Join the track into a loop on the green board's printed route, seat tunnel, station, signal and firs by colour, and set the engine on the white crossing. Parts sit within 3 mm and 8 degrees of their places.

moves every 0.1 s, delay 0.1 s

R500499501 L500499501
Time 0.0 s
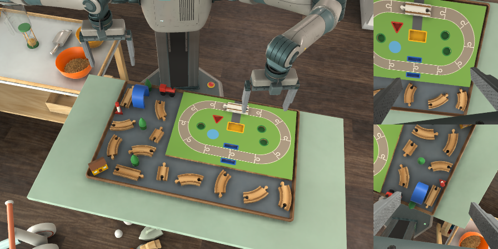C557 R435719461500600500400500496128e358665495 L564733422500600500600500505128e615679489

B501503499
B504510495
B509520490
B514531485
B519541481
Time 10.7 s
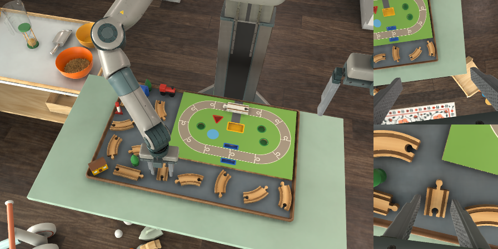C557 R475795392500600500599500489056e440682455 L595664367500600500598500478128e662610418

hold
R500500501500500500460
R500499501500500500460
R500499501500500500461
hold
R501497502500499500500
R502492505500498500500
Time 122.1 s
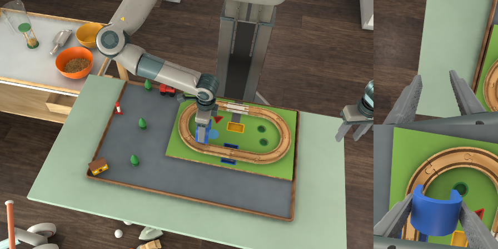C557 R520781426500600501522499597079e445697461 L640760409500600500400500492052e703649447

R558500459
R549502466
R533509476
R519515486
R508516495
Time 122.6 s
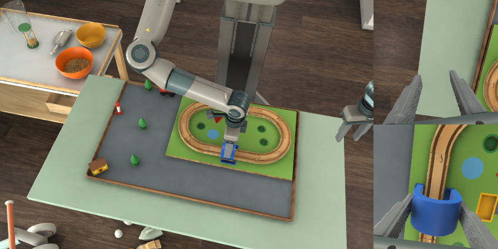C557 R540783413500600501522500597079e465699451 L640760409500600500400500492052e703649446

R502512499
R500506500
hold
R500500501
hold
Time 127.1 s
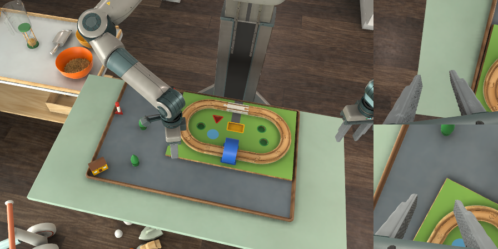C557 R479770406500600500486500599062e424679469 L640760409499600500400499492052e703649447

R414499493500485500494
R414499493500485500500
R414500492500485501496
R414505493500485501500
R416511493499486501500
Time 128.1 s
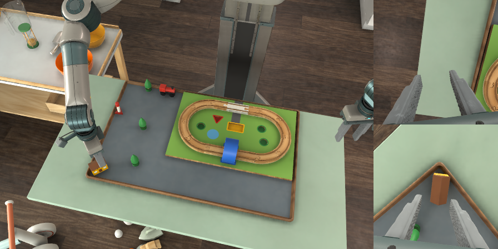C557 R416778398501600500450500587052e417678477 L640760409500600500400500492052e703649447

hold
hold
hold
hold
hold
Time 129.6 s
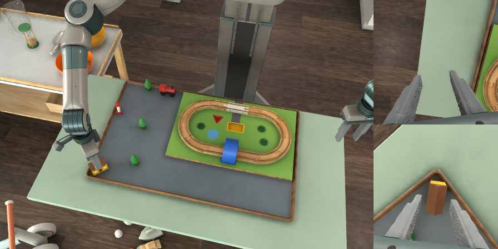C557 R414781398500600500449500586052e418680476 L640760409500600500400500492052e703649447

R500525501
R500524501
R501517501499500500500
R500509501
R500503501
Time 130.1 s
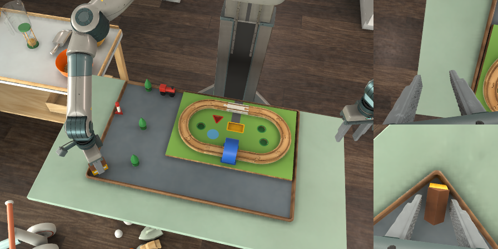C557 R414790398500600500449500586052e422685474 L640760409500600500400500492052e703649447

R500501501500500500494
hold
R500499501500500500494
hold
R500498501500500500494
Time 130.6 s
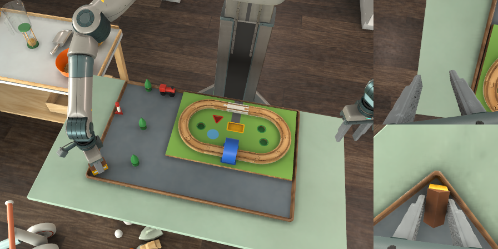C557 R414791398500600500449500586040e422685474 L640760409500600500400500492052e703649447

hold
R500499501500500500494
hold
R501498501
R501495501
R501489502
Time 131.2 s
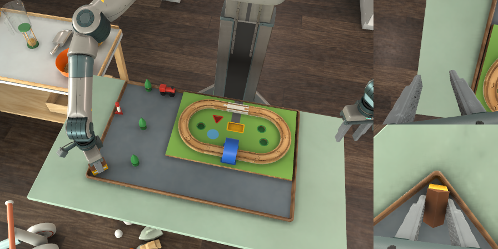C557 R414791398500600500449500586037e422685474 L640760409500600500400500492052e703649447

R502475502
R507461504500501500500
R520450508500503500500
R535449513500506499500
R553459518500509499500e483477513
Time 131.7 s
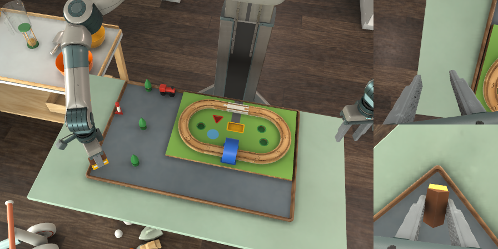C557 R420776400499600499452500588037e414676479 L640760409500600500400500492052e703649447

R565472522500510499500
R574485524501512499500
R577494525501512499500
R579498526501513499500
R580500526500513499500
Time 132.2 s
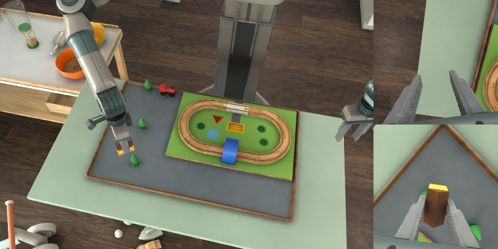C557 R449769409500600500467500594037e412674482 L640760409500600500400500492052e703649447

R579499526500513499500
R579499526500512499500
R578499526501512500500
R578499526501512500500
R578500526500513500500
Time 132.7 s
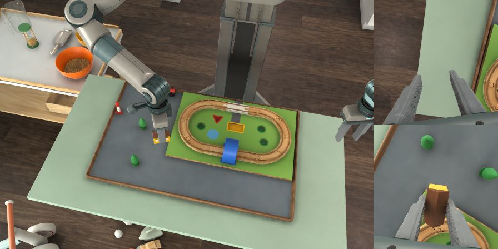C557 R481769420499600500484500599037e419681475 L640760409500600500400500492052e703649447

R577499526500513499500e534522472
R577499525500513499500
R577500526500513499500
R577505526500513500500
R577512526500512500500
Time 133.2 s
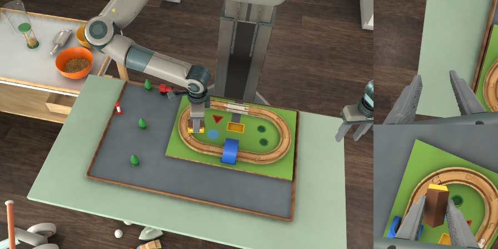C557 R514770431500600500503500600037e436691463 L640760409500600500400500492052e703649447

R577524526500512499500
R574533524500512499500
R566538522500511499500
R555536518499509499500
R538527513499506499500
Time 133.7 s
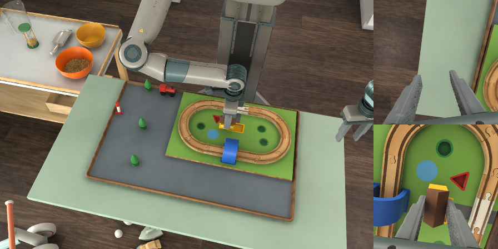C557 R543783441500600501519500598037e460708459 L640760409500600500400500492052e703649447

R522516509
R509507504
R502502502500501500500
hold
hold
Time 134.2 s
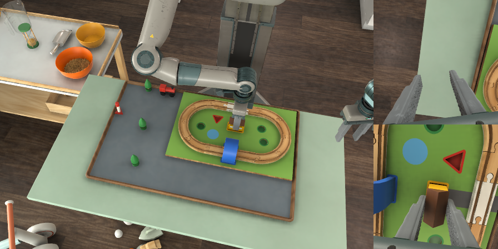C557 R549787443500600500522500597037e466712460 L640760409500600500400500492052e703649446

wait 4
R498499501
hold
hold
hold
R500499502
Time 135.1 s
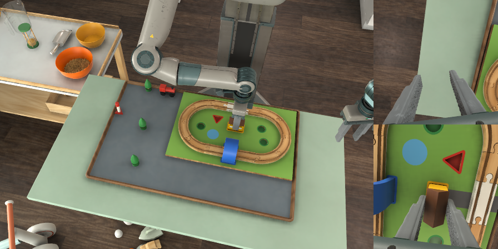C557 R548787443500600500523500597037e466712460 L640760409500600500400500492052e703649447

R500501502500500501500
R500503502
R500505501
hold
R499502501
R499500501
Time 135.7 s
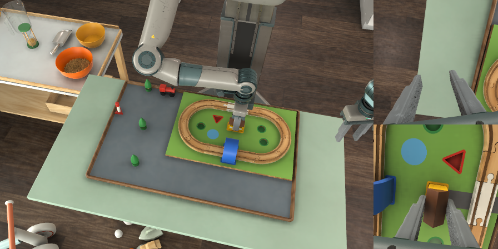C557 R549789443499600500523500597037e466712460 L640760409500600500400500492052e703649447

hold
hold
R499501501
R500503501499499501512
hold
hold
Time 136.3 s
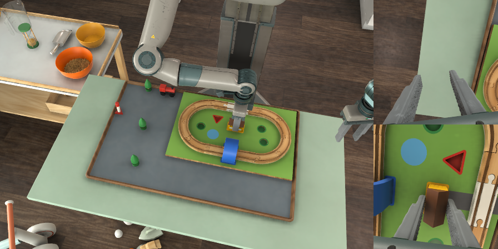C557 R549790443498600500522501598049e467712460 L640760409500600500400500492052e703649447

R499499501500500500500
hold
R499495501
R498489501
R493476502
R485464504500501500500
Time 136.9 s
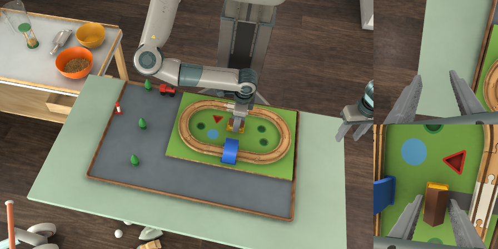C557 R548788443498600500522501598049e466711459 L640760409500600500400500492052e703649447

R469461507
R451465510500502500494
R434478514500503500500
R423488516500503500500
R418496517500503500494
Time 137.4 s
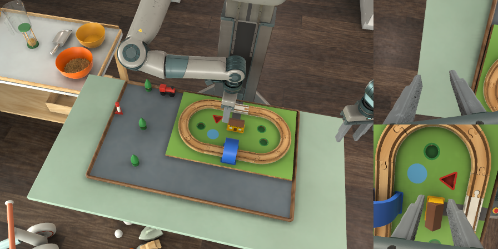C557 R531775446499600499524501597043e446703465 L640760409499600500400499492052e703649447

R417498517500503500500
R417499517501503500495
R417500518501503500500e437467555
R416500518501503500500
R416500518500503500500
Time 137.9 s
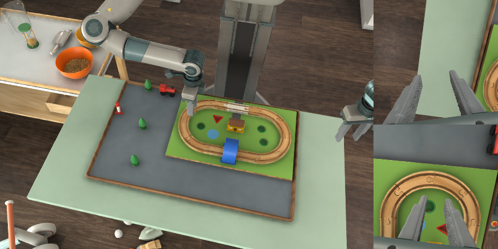C557 R497774452499600500528500596032e417691486 L640760409499600500400499492052e703649447

R416499517500504500500
R416499517
R416499517500503500500
R416500517500503500500
R417499517500504500500e478463552 L500499501
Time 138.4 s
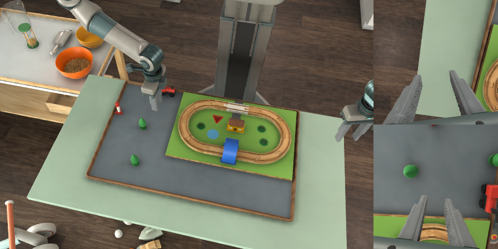C557 R462775458500600500533500595032e400676513 L640760409500600500400500492052e703649447

R419500516
R427502515500503500500
R439505513
R457506509499502500500
R474505505
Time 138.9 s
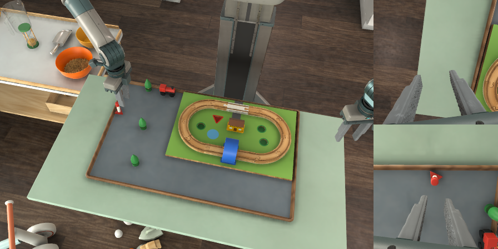C557 R431776464500600500536500593032e395665529 L640760409500600500400500492052e703649447

R488503503
R496501502
hold
hold
hold
hold
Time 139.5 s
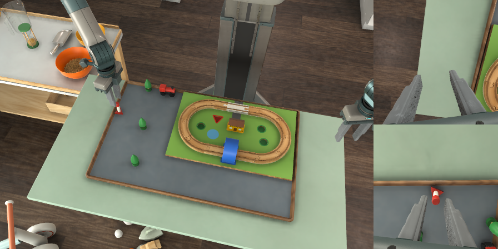C557 R426777465500600500537500593032e394665530 L640760409500600500400500492052e703649446

R501499500
R502499500
hold
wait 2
R500504501
R500510501
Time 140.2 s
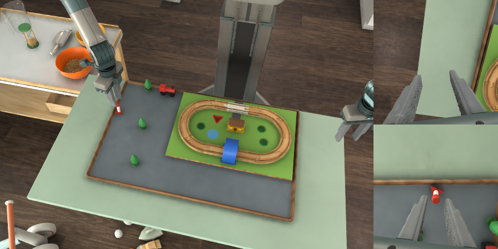C557 R427777464500600499537500593032e394665530 L640760409500600500400500492052e703649446

R500517501
R500520500
R501518501
R501513501
hold
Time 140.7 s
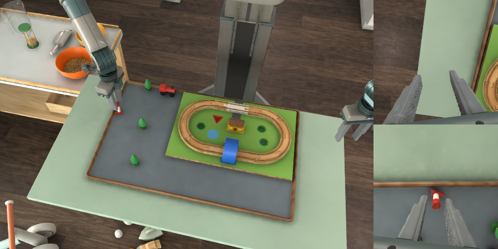C557 R427784464500600500537500593032e395669528 L640760409500600500400500492052e703649446

R500502501500500500494
hold
R500500501500500500494
hold
R500499501500500500494
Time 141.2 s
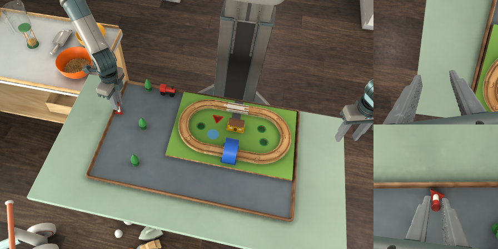C557 R427785464500600500537500593020e396669527 L640760409500600500400500492052e703649447

hold
R500499501500500500495
hold
R501498500500500500495
R504495500500499500500
R509489499500498500504
R523479498500494500500
